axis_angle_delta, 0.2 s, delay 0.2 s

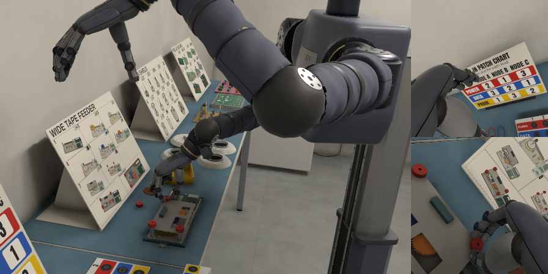R 409 -170 49, 0 1 -100, 100 9 0, 13, tips 12 33 124, 24 61 125, 6 62 125, -10 43 56, -22 42 51. L 560 254 503, 0 0 -100, -100 0 0, 96, tips 15 12 123, 21 -106 124, 4 -106 125, -13 -107 122, -28 -104 102. Base. Camera 476 1068 699, -12 -93 -35, -99 10 7

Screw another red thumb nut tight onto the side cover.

right position: 0.0 0.0 0.0; rotation: -0.02 0.01 -1.00 27.1; gripper: 0.0; thumb: 0.9 1.8 -0.6; index: -0.2 -0.8 -0.3; middle: 0.0 -0.8 -0.3; ring: 0.0 0.1 -0.1; little: 0.1 -0.1 0.1
left position: 0.0 0.0 0.0; rotation: -0.03 -1.00 -0.01 0.2
base: 0.0 0.0 0.0
